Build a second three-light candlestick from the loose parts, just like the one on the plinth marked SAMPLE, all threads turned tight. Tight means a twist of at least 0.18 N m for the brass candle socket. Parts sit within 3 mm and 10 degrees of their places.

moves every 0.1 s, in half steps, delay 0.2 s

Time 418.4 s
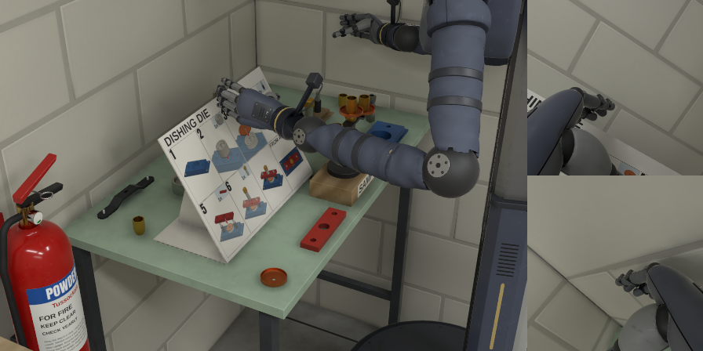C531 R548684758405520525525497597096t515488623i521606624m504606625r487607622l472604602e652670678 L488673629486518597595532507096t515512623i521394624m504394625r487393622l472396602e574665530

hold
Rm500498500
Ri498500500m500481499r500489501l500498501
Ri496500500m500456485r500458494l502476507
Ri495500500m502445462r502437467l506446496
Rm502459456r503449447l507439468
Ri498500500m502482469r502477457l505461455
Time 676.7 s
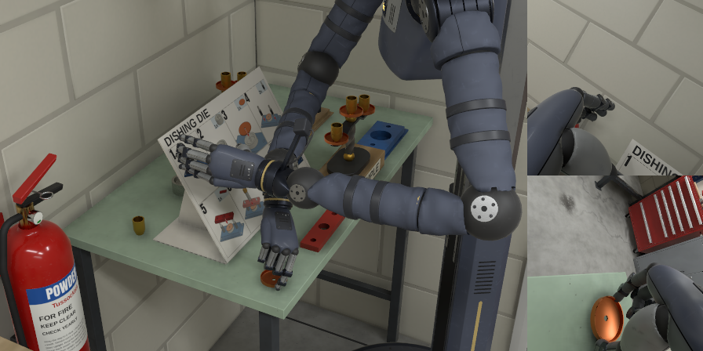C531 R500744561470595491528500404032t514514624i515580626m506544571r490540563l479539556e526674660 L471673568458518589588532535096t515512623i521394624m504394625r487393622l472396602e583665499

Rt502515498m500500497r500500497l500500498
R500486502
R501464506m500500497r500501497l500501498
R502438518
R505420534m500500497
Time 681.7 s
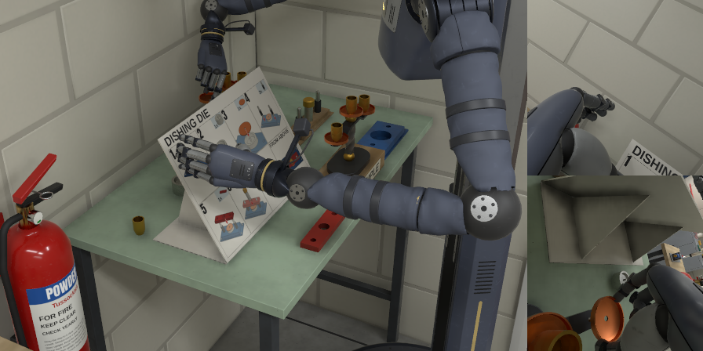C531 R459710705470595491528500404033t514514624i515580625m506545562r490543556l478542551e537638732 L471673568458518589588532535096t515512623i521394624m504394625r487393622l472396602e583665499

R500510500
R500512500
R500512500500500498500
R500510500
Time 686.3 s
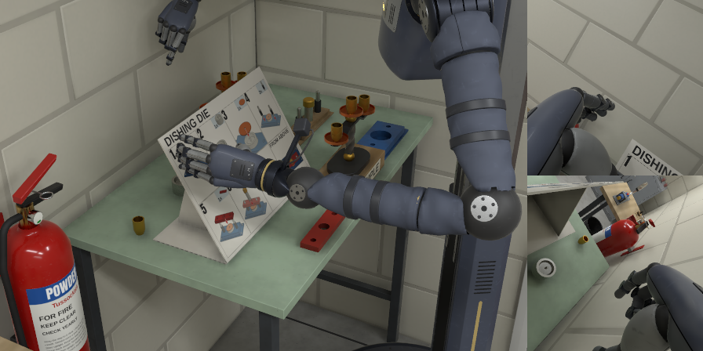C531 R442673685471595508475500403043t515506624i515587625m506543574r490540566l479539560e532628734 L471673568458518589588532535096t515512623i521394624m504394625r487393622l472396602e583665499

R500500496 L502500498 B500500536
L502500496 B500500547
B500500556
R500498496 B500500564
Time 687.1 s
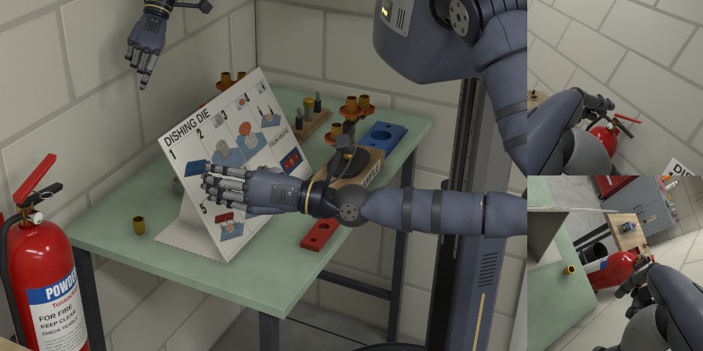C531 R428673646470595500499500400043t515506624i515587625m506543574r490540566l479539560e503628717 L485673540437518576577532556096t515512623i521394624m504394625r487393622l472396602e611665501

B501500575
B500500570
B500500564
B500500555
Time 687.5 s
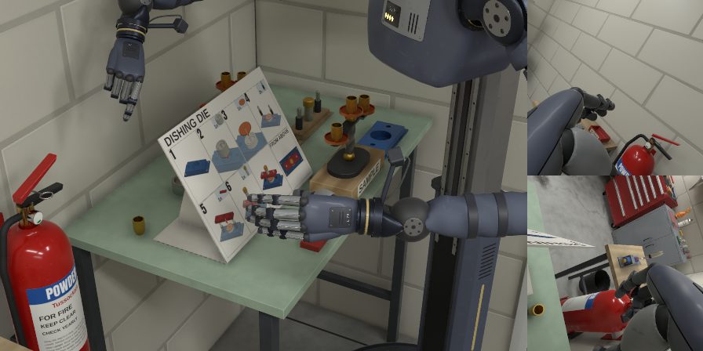C531 R423674608471595493522500402043t515506624i515587625m506543574r490540566l479539560e480629694 L504673518422518559562532572096t515512623i521394624m504394625r487393622l472396602e635665509

R500498504 L499498502 B501499545
B501499534
L496500502 B501499523
R499502502 B500499510
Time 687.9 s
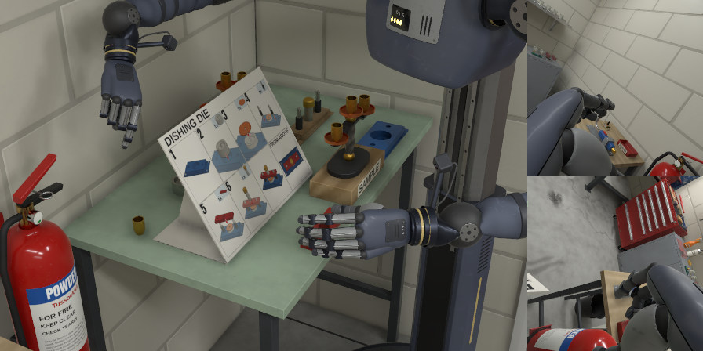C531 R426673581472595489538500408043t515506624i515587625m506543574r490540566l479539560e468628675 L521673506413518545549532581096t515512623i521394624m504394625r487393622l472396602e651665518

R499500504 L498500503
hold
hold
hold
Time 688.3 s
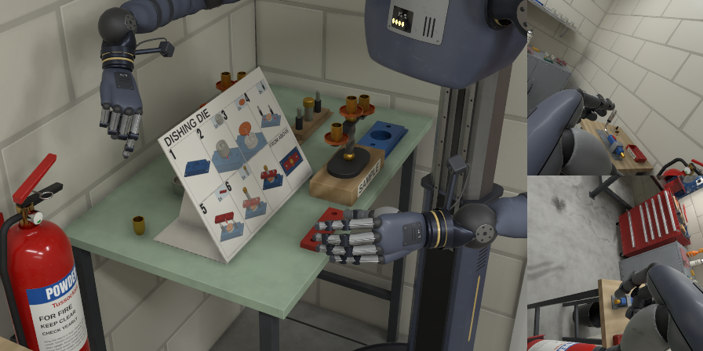C531 R427673574473595488542500409043t515506624i515587625m506543574r490540566l479539560e465628670 L524673503411518542545532583096t515512623i521394624m504394625r487393622l472396602e655665521

hold
hold
hold
hold
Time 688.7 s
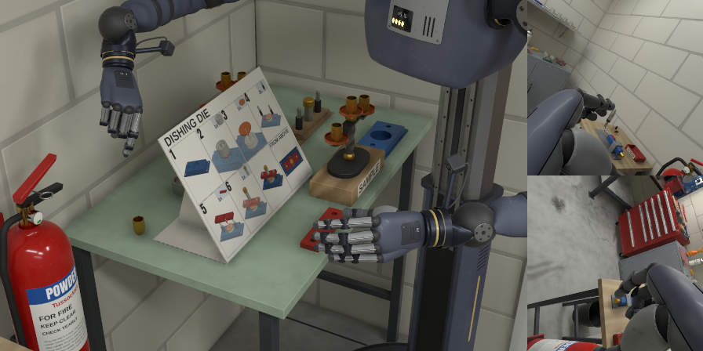C531 R427673575473595487542500409043t515506624i515587625m506543574r490540566l479539560e465628670 L524673503411518542546532583096t515512623i521394624m504394625r487393622l472396602e654665521

Rt500499500i501501500m500500501 B500500500
Rt500496501i502505501m499501510
Rt500490500i505509501m499512532
Rt500485499i506515499m499534545
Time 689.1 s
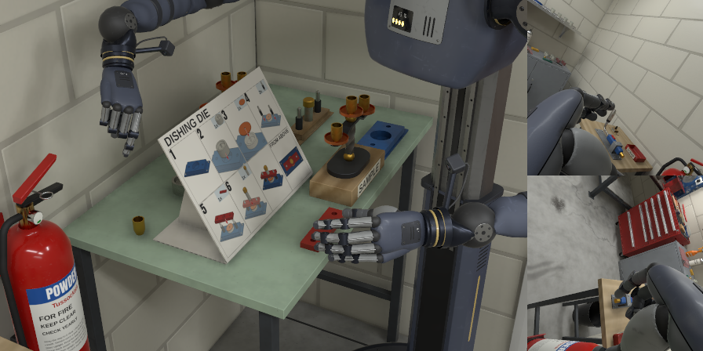C531 R427673575473595487542500409044t515506624i515587625m506543574r490540566l479539560e465628670 L524673503411518542546532583096t515512623i521394624m504394625r487393622l472396602e654665521

Rt500486498i506510499m501554538
Ri504508498m501549519
Ri502504499m501531504
Rm501513500
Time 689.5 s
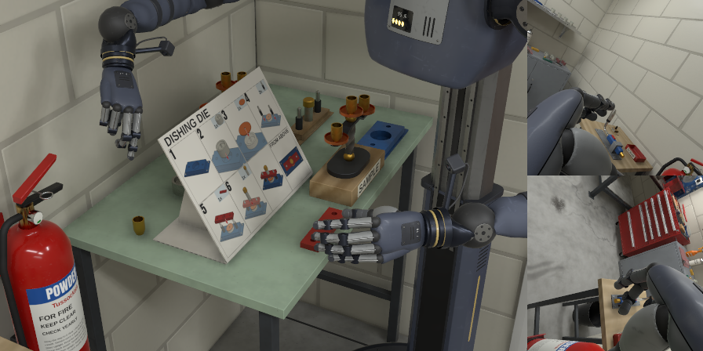C531 R427673575473595487542500409081t515491624i521602625m505574621r490540566l479539560e465628670 L524673503411518542546532583096t515512623i521394624m504394625r487393622l472396602e654665521

hold
Rm500502500
hold
hold
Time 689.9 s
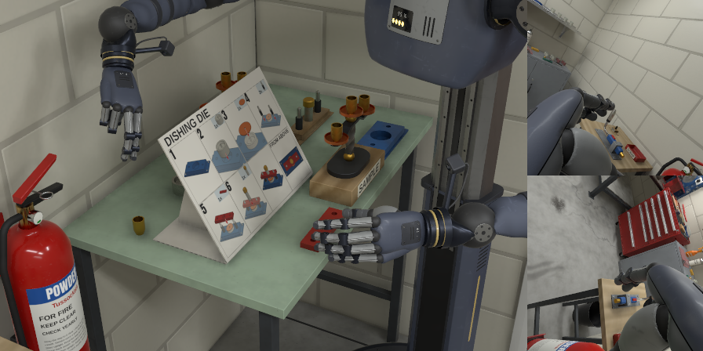C531 R427673575473595487542500409096t515488623i523606624m506606626r490540566l479539560e465628670 L524673503411518542546532583096t515512623i521394624m504394625r487393622l472396602e654665521

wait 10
R494516516502504494500t500506501i500493501m500495499
R489532531503506488500t500509501i500491501
R487540542504508486500m500495500
R487542544504510486500t500506500i501495500m500494500
R490544544505510489500m500494500
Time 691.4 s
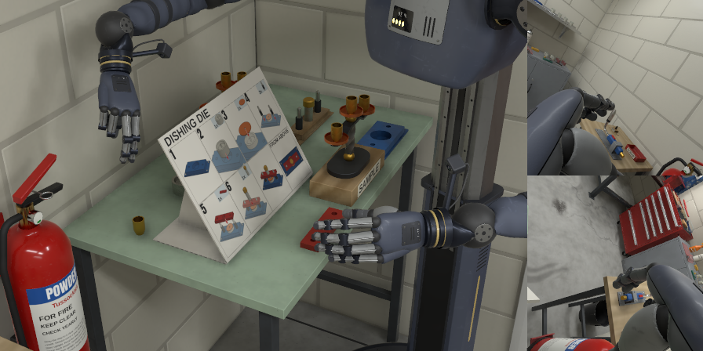C531 R426678579478597490539499408090t515495624i523598625m506602625r490540566l479539560e466629671 L524673503411518542546532583096t515512623i521394624m504394625r487393622l472396602e654665521

R493544543505510489500t500505500i500495500m500494500
R494544542505510489500m500494500
R492546540503510488500t500507501i500497501m500497501l500500499
R493550536504508491500t500504500i500497500m500497500l500501500
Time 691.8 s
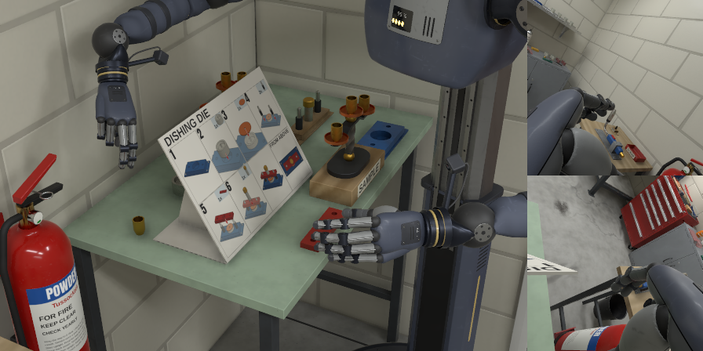C531 R424687589486599495532499405078t515501624i524593625m506595625r490540566l479539560e468629674 L524673503411518542546532583096t515512623i521394624m504394625r487393622l472396602e654665521

R493554532503508492500t500503500i500498500
R495558526503508492500t500506500i500496500m500496500r500500499l500500499
R498558521502506494500t500505500i500495500m500495500r500500501l500499500
R502558518502504494500m500495500r500500501
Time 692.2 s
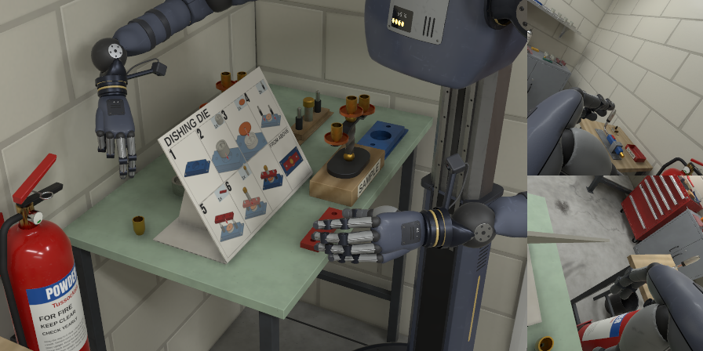C531 R422699596493600497526499403069t515506624i524589625m506591625r490540566l479540560e469632675 L524673503411518542546532583096t515512623i521394624m504394625r487393622l472396602e654665521

R502558518502504497500t500504500i500496500m500495500r500500501
R503560514502504497500i500495500m500495500
R503562514502504497500t500504500i500495500m500495500e504522486
R504562512t500504500i500495500m500495500e504522483
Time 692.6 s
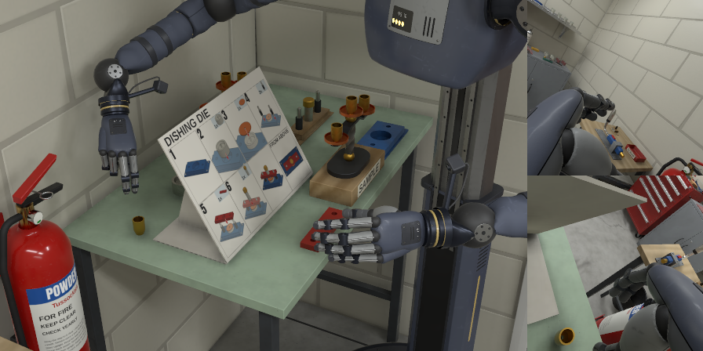C531 R423711600497600499523500403058t515511624i524584625m506585625r490540567l479539560e471637674 L524673503411518542546532583096t515512623i521394624m504394625r487393622l472396602e654665521

R504560512501502498500t500504500i500495500m500495500
R505558511501502498500t500504500i500496500m500495500
R505550511501502498500t500502500i500499500m500499500r500500499
R503530507t501507499i500496499m500497499r500500498l500501499
